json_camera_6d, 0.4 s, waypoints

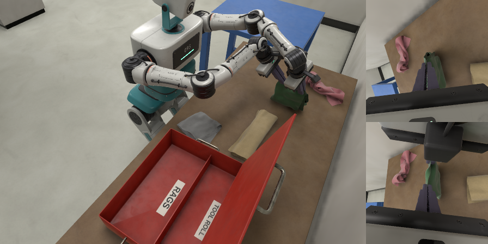R 469 -193 1168, 64 48 60, -60 80 1, 2. L 537 -141 1128, 47 35 81, -60 80 0, 4. Base. Camera 904, 1 -65 -76
{"right": {"position": [0.469, -0.193, 1.168], "rotation": [0.474, 0.367, -0.801, -0.601, 0.799, 0.011], "gripper": 0.002}, "left": {"position": [0.537, -0.141, 1.128], "rotation": [0.648, 0.483, -0.589, -0.596, 0.803, 0.003], "gripper": 0.004}, "base": [0.000, 0.000, 0.000]}

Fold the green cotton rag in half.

{"right": {"position": [0.490, -0.232, 1.175], "rotation": [0.427, 0.405, -0.808, -0.548, 0.827, 0.125], "gripper": 0.000}, "left": {"position": [0.559, -0.180, 1.133], "rotation": [0.628, 0.499, -0.597, -0.548, 0.829, 0.116], "gripper": 0.003}, "base": [0.000, 0.000, 0.000]}
